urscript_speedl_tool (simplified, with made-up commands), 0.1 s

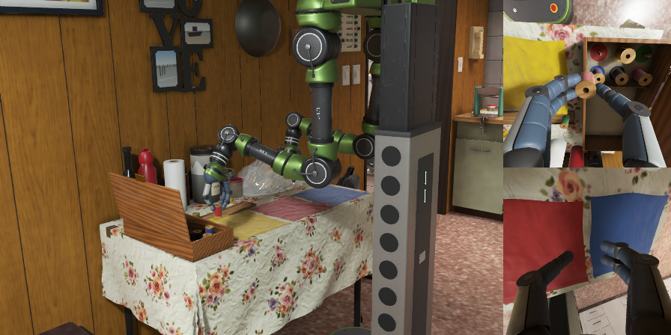R 181 529 2146, 22 95 22, 66 -31 68, 39, tips 0 -29 145, 12 27 147, -12 27 147. L -134 510 1680, 0 100 0, -74 0 -67, 20, tips 0 19 145, 12 -17 147, -12 -19 146. Base. Camera 647, -1 22 98, 100 3 0

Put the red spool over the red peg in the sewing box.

right: speedl(in_tool([0.000, 0.000, 0.000, 0.00, 0.00, 0.00]), a=5)
right: rq_move(175)
right: set_thumb([0.000, 0.000, 0.000])
right: set_index([0.000, 0.000, 0.000])
right: set_middle([0.000, 0.000, 0.000])
left: speedl(in_tool([0.042, 0.038, 0.095, 0.05, 0.03, -0.09]), a=5)
left: rq_move(245)
left: set_thumb([0.000, 0.000, 0.000])
left: set_index([0.000, 0.000, 0.000])
left: set_middle([0.000, 0.000, 0.000])
set_base([0.000, 0.000, 0.00])
